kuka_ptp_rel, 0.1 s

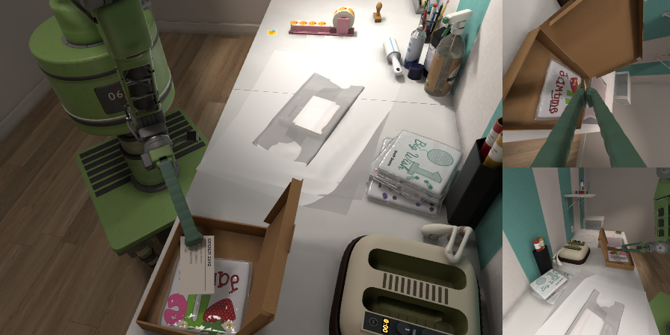R joints -2 71 131 9 -82 94, 642 -31 155, 86 -13 -50, 49 -7 87, 0. Torso joints 139. Camera 1127 -90 886, -60 29 -75, 52 85 -9

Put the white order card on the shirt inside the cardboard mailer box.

PTP_REL {A1 -0.05, A2 2.38, A3 -2.82, A4 0.42, A5 0.50, A6 0.10}
